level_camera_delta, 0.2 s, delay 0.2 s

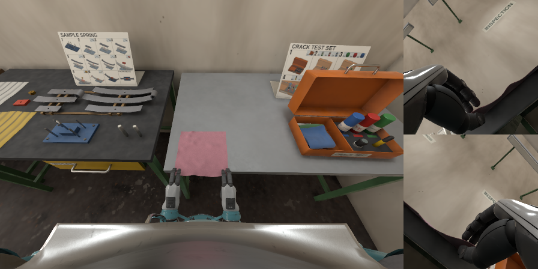R 96 566 198, 1 34 94, 0 -94 34, 10, tips 16 36 123, 21 59 124, 5 62 124. L -102 566 202, 1 34 94, -1 94 -34, 12, tips 15 -32 124, 21 -59 126, 4 -59 125. Base. Head 0 54. Camera 1398, 0 81 58, 100 0 0

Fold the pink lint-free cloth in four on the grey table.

R500501497500500500491t499503501i500495501m500493501 L500501497500500500488t500492500i500509500m500508500
